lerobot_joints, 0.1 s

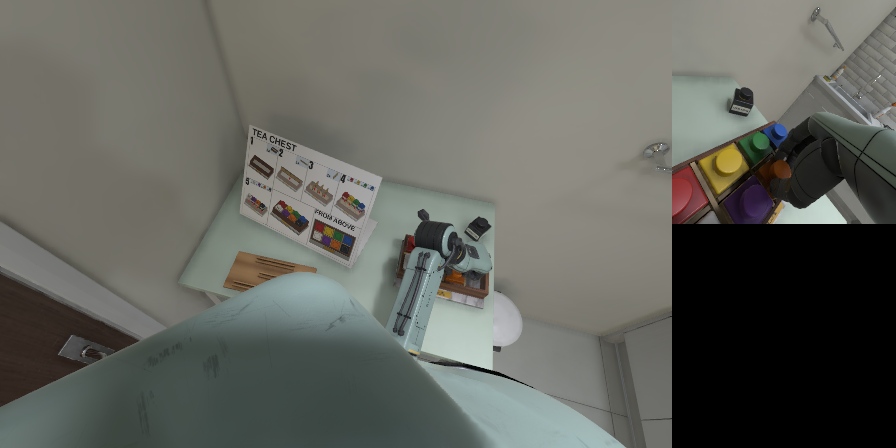R joints -39 7 102 -33 -87 56, 534 237 86, 3 0 -100, 93 -37 2, 25, tips 19 33 149, 31 77 150, 8 78 150, -13 52 67. Torso joints 786. Base. Head 62 57. Camera 63 62 893, 26 48 -84, 88 -47 0
{"j1.pos": -39.0, "j2.pos": 6.7, "j3.pos": 101.7, "j4.pos": -32.6, "j5.pos": -87.5, "j6.pos": 56.4, "grip.pos": 22, "thumb_x.pos": 19.2, "thumb_y.pos": 33.2, "thumb_z.pos": 148.6, "index_x.pos": 30.9, "index_y.pos": 77.5, "index_z.pos": 150.1, "middle_x.pos": 8.0, "middle_y.pos": 77.6, "middle_z.pos": 149.7, "ring_x.pos": -13.5, "ring_y.pos": 52.2, "ring_z.pos": 67.1, "t1.pos": 785.8, "forward.pos": 0.0, "left.pos": 0.0, "turn_left.pos": 0.0, "pan.pos": 61.7, "tilt.pos": 56.9}

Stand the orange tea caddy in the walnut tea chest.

{"j1.pos": -39.0, "j2.pos": 6.7, "j3.pos": 101.5, "j4.pos": -32.6, "j5.pos": -87.2, "j6.pos": 56.6, "grip.pos": 24, "thumb_x.pos": 19.3, "thumb_y.pos": 32.1, "thumb_z.pos": 148.6, "index_x.pos": 31.1, "index_y.pos": 78.7, "index_z.pos": 150.0, "middle_x.pos": 8.1, "middle_y.pos": 78.8, "middle_z.pos": 149.7, "ring_x.pos": -13.5, "ring_y.pos": 52.3, "ring_z.pos": 67.1, "t1.pos": 785.7, "forward.pos": 0.3, "left.pos": 0.0, "turn_left.pos": 0.0, "pan.pos": 61.6, "tilt.pos": 56.9}
